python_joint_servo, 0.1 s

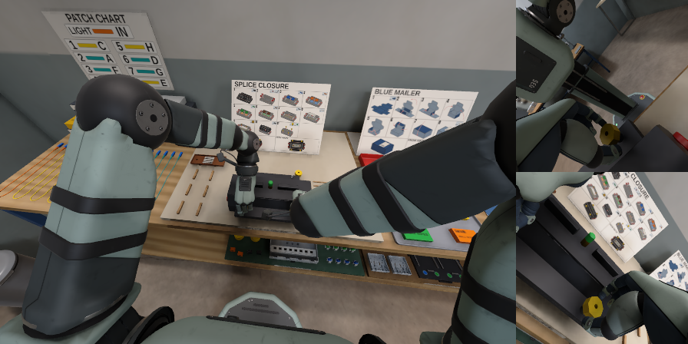R joints 155 -7 42 138 38 8 43, 398 -77 105, 0 0 -100, 99 -15 0, 20, tips 13 16 104, 12 62 105, 6 36 62, -9 34 55. L joints 134 -4 18 93 -12 -76 -147, 401 83 102, 0 -1 -100, 100 5 0, 20, tips 12 -17 104, 13 -62 105, 6 -37 62, -8 -34 56. Torso joints 674. Base. Head 6 49. Camera 132 8 585, 65 7 -75, 10 -99 0
right.servo_j([2.702, -0.123, 0.730, 2.402, 0.667, 0.148, 0.758])
right.gripper.move(0.020)
right.move_thumb(0.013, 0.016, 0.104)
right.move_index(0.012, 0.062, 0.105)
right.move_middle(0.006, 0.036, 0.062)
right.move_ring(-0.009, 0.034, 0.055)
left.servo_j([2.342, -0.068, 0.320, 1.623, -0.213, -1.332, -2.574])
left.gripper.move(0.020)
left.move_thumb(0.012, -0.017, 0.104)
left.move_index(0.013, -0.062, 0.105)
left.move_middle(0.006, -0.037, 0.062)
left.move_ring(-0.008, -0.034, 0.056)
torso.move(0.674)
base.move(0.000, 0.000, 0.000)
head.move(0.103, 0.851)

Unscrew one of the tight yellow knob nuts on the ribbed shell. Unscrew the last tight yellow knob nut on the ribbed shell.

right.servo_j([2.702, -0.122, 0.730, 2.402, 0.666, 0.149, 0.756])
right.gripper.move(0.014)
right.move_thumb(0.013, 0.021, 0.104)
right.move_index(0.012, 0.058, 0.105)
left.servo_j([2.343, -0.067, 0.320, 1.624, -0.212, -1.330, -2.572])
left.gripper.move(0.013)
left.move_thumb(0.012, -0.022, 0.104)
left.move_index(0.013, -0.057, 0.105)
left.move_middle(0.006, -0.036, 0.062)
